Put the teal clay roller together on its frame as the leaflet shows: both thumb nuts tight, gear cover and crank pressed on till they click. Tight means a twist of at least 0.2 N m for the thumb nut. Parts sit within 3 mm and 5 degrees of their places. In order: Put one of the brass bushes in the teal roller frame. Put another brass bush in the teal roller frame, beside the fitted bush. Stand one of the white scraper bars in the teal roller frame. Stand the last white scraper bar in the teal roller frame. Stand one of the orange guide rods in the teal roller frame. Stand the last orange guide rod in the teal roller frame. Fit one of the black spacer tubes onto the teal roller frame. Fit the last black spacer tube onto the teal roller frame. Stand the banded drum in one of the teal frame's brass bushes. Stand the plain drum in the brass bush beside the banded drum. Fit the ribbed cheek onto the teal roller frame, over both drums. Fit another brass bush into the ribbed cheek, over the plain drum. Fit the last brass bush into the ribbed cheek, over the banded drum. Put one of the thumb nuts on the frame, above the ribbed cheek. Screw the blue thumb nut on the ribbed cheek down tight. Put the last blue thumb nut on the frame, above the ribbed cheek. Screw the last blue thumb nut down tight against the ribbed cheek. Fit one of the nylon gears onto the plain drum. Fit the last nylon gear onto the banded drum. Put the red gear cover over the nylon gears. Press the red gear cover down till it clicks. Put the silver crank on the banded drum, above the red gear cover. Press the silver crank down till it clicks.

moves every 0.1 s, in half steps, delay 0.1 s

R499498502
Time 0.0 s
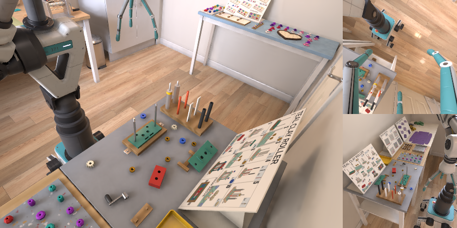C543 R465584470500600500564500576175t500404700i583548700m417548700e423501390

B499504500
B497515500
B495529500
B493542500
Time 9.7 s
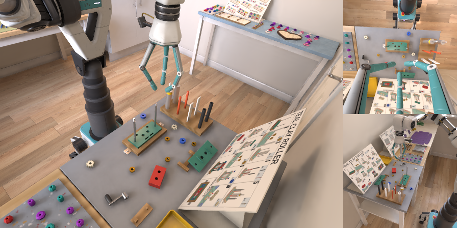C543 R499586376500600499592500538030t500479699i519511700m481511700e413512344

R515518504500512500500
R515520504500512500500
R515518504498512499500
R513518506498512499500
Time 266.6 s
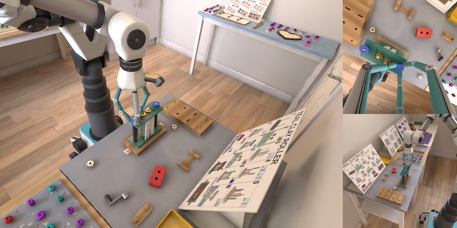C543 R477616368500600500429500429019t500484698i514508699m487508699e398502346

R499496502500526500500e529418570
Ri478492492
R499498502500504500500
hold
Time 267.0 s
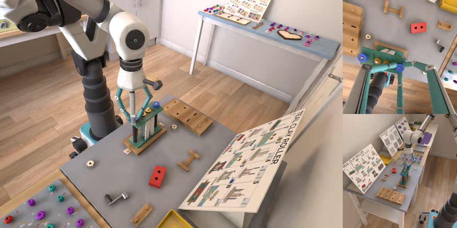C543 R477616368500600500419500441019t500484698i514508699m487508699e402492355

hold
Rt500510497i484494494m515490494
Rt500503499i494498498m505497498
Rt500499500i501500500m499500500
Rt500499500i501501500m499501500
Rt500499500i501501500m499501500
Rt500499500i501501500m499501500
R500496503500498500500t500499500
R500492503500484500500
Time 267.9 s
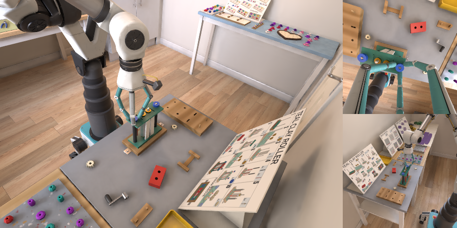C543 R477616368500600501419500441025t500481698i517509699m484510699e402491355

R500488503500466500500
R500488503500434500500i501501500m498501500
R499490504500408500500t500499501i502501500m497501500e470570439
R499492504500392500500e462600420
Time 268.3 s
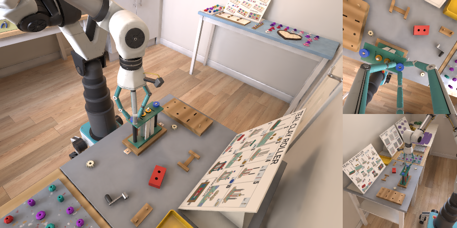C543 R477614369499600500443500418028t500480699i518510699m482510699e399496351

R499494502500386500500t500498501e465602425
R500494497498384499500
R502494501498384499500
R502498504500384500500
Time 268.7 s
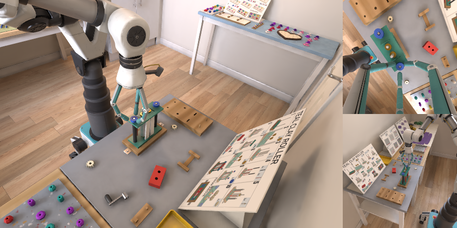C543 R477614368500600500499500400030t500478700i519511699m481511699e395510341

R499502504500384500500e494528485
R500504503500382500500
R500504503500386500500
R499506504500406500500
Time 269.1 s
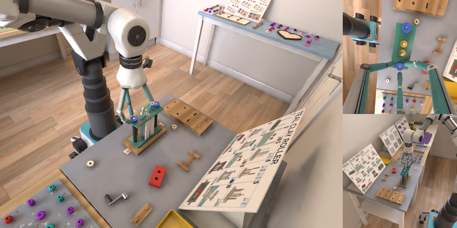C543 R477614368500600500570500429030t500478700i519511699m481511699e395514339

R500508503500432500500e496518492
R500506503500460500500
hold
hold
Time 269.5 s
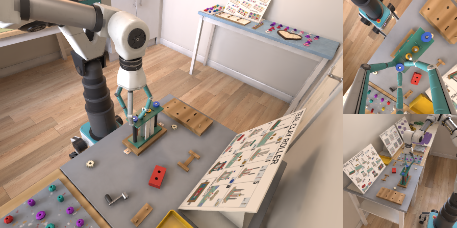C543 R477616368500600500589500453030t500478700i519511699m481511699e395516338

hold
hold
Rt500505500i496498500m504498500
hold
Rt500505500i496498500m504498500
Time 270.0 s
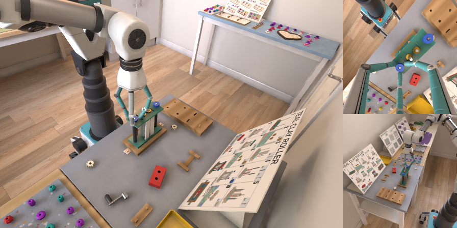C543 R477616368500600500589500454025t500481700i517509699m483510699e395516338

Rt500501500i496498500m504498500
Rt500504499i496498499m504498499
Rt500510497i489493496m511493496
Rt500516494i482489492m519489492
Rt500517493i480488491m521488491
R500498503500524500500m519487492
R500496503500566500500t500516495
